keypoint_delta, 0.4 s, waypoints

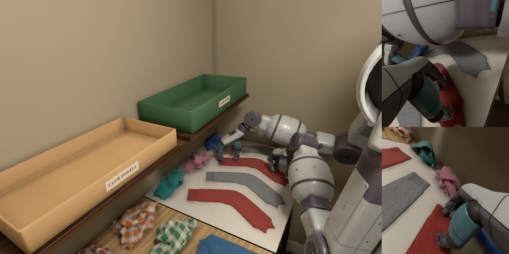R 171 711 1148, -4 100 0, -100 -4 4, 50, tips 22 23 153, 30 93 155, 6 93 154. L 402 708 994, -2 100 4, 38 4 -93, 50, tips 22 -23 153, 30 -93 154, 5 -93 154. Base. Camera 1518, -2 41 91, 100 5 0

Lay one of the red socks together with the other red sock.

R500506500505501500496501500t500500500i500501500m500500500 L500505500502501496498501504t500501500i500500500m501500500
